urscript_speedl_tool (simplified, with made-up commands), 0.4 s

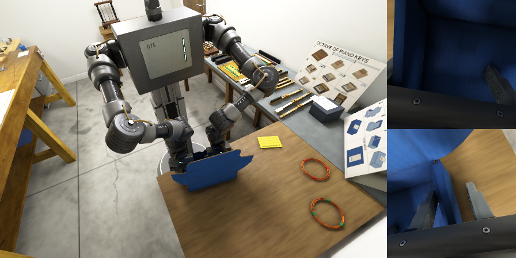R -113 772 398, 11 84 -53, -98 2 -19, 45. L 58 793 474, 8 95 -31, -98 3 -19, 110. Base. Camera 1632, -7 73 68, 99 10 0

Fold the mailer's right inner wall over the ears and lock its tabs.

right: speedl(in_tool([0.003, -0.005, -0.003, 0.03, -0.01, -0.04]), a=5)
right: rq_move(243)
left: speedl(in_tool([0.000, 0.000, 0.000, 0.00, 0.00, 0.00]), a=5)
left: rq_move(0)
set_base([0.000, 0.000, 0.000])
